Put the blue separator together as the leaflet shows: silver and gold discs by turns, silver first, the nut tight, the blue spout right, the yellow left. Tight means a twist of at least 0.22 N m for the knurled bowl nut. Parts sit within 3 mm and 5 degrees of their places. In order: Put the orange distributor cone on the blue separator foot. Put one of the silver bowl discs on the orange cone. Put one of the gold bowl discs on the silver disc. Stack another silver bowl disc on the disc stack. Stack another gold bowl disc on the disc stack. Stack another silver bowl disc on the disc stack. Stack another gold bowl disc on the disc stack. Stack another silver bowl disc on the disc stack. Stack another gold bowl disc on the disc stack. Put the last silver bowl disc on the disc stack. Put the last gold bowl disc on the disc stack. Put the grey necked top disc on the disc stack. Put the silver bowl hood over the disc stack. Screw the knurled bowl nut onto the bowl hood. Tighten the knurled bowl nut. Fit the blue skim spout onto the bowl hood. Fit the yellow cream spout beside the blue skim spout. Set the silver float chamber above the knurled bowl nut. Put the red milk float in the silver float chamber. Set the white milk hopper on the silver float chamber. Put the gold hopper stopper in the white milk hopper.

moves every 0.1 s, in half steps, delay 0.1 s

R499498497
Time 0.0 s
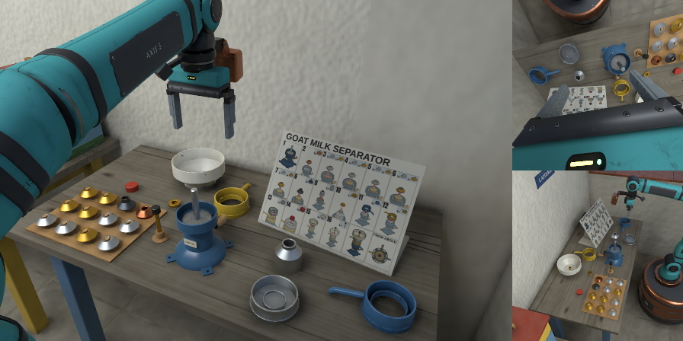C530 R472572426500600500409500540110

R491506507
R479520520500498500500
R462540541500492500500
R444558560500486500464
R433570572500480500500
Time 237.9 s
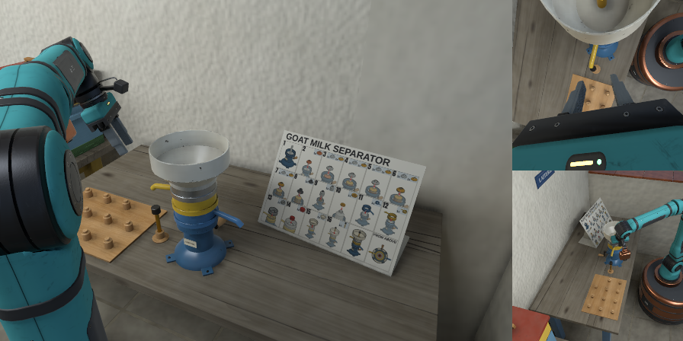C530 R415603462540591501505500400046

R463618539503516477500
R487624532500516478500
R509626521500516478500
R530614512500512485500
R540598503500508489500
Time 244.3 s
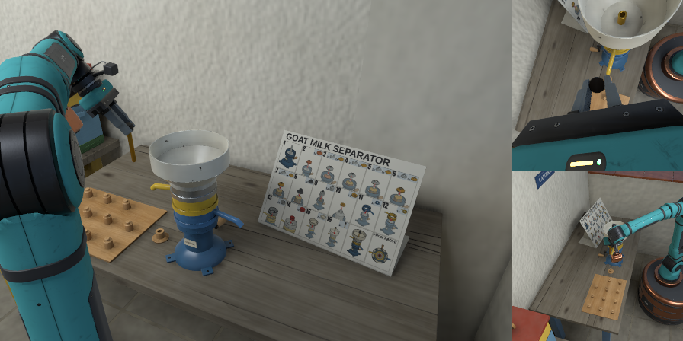C530 R418589473555583503505500400024

R565376467501492498500
R585392458501492498500
R605416447501492498500
R618440441500490500500
R626464438500490500500
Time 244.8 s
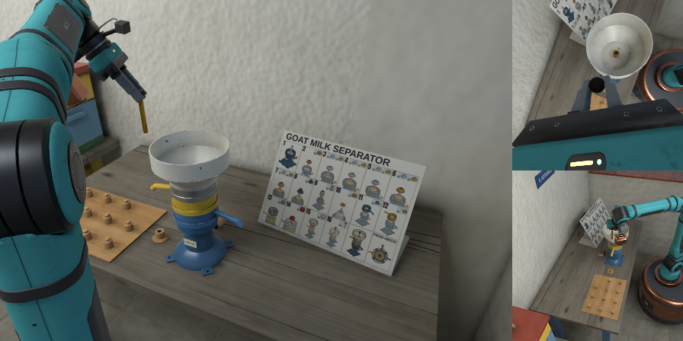C530 R435566465555583507512500401024

R626480436500490500500
R615490442
R597498450501494498500
R568510464
R543524478
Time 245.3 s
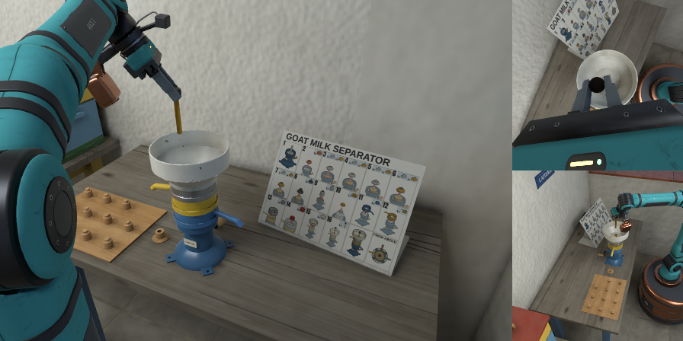C530 R457564455555583510517500402024

R520544488
R509560495
R501570496
R500572496
R500566496
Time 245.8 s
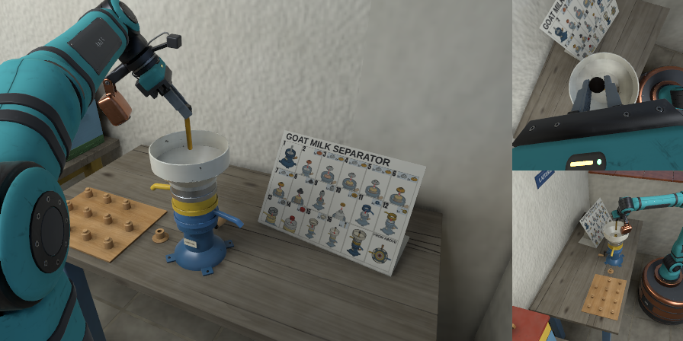C530 R460576454555583510517500402024

R500556496
R501536498
R501518498
hold
hold
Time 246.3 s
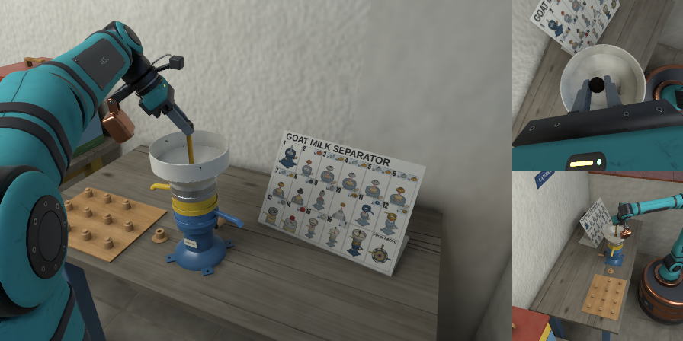C530 R460583453555583510517500402024

R499498497
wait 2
R501504498
R501512498
R501522498
R501528496
R500528496
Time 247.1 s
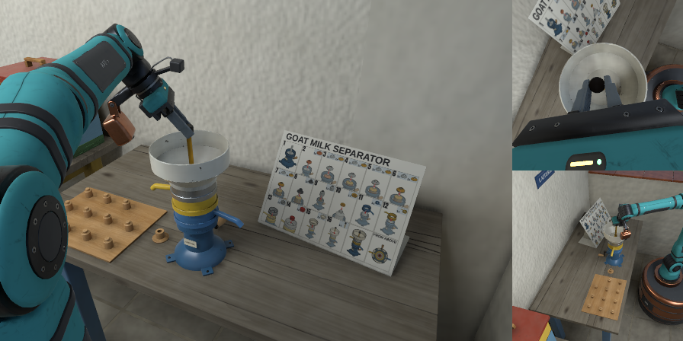C530 R460586454555583510518500402024

R499526497
R499516497
hold
hold
hold
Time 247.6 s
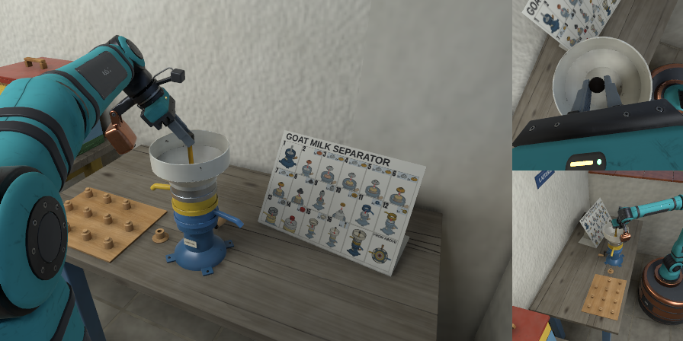C530 R460590453555583510517500402024

R501498498500500500520
hold
hold
hold
hold
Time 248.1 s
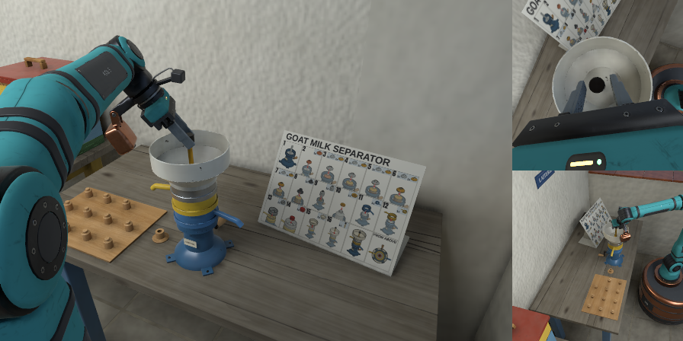C530 R460590453555583510518500402044

hold
R489480496
R477462493
R461440491
R451426489500500500536
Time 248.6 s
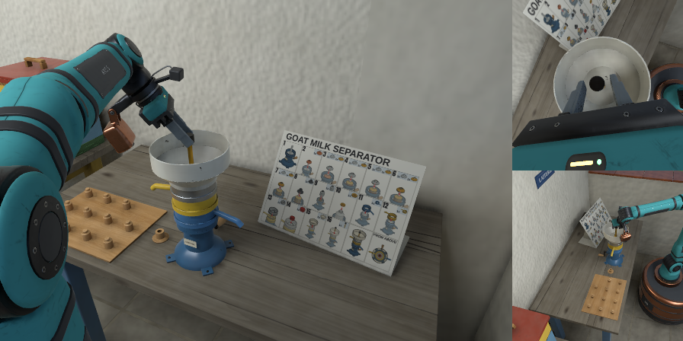C530 R459588453555583510517500402044

R442416488
R436414488
R432416486
R432424486
R443438486
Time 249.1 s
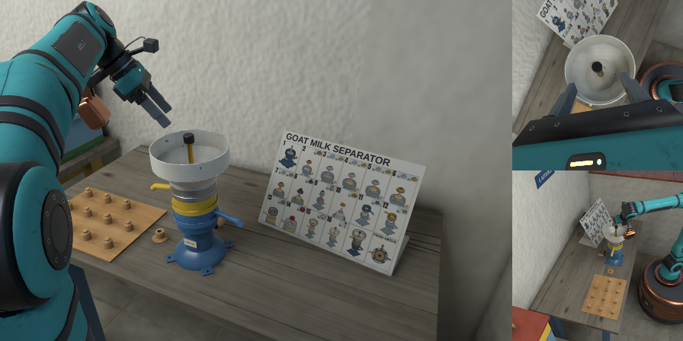C530 R446571451555583510518500402080

R458452488
R475470492
hold
hold
hold
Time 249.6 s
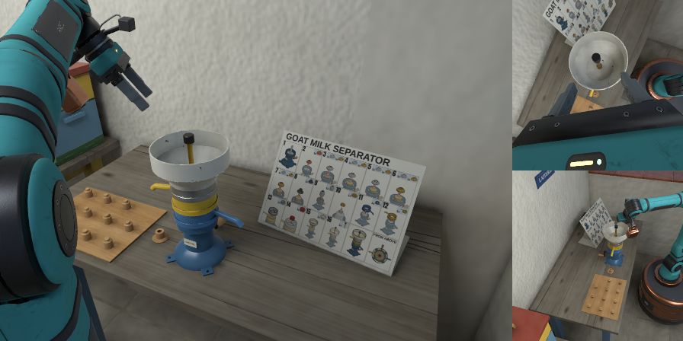C530 R439564450555583510518500402080

hold
R501498496
hold
hold
hold
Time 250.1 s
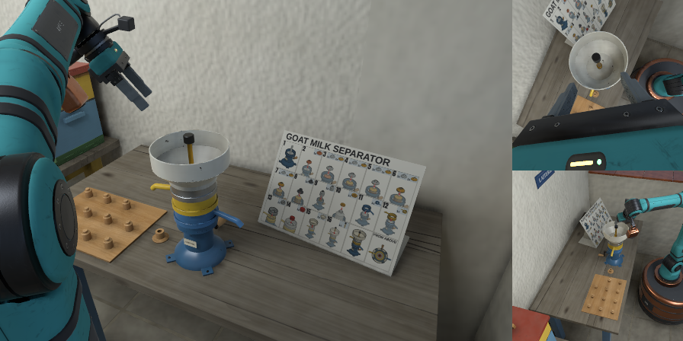C530 R439564449555583510517500402080

hold
hold
hold
hold
hold
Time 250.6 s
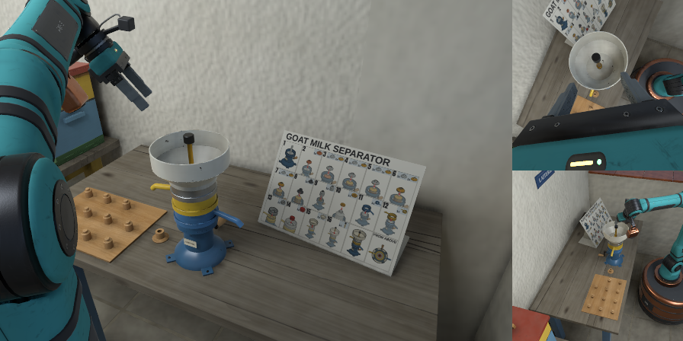C530 R439564449555583510517500402080

done
